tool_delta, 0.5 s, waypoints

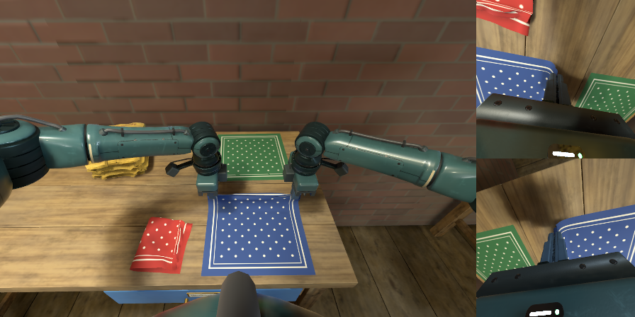R 163 485 387, 1 100 9, 1 9 -100, 2. L -72 484 387, 1 100 9, -1 -9 100, 2. Base. Head 0 42. Camera 1362, 0 67 74, 100 0 0

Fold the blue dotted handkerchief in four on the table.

R500531462500500500498 L499468463500500500498 B500500500 E500501
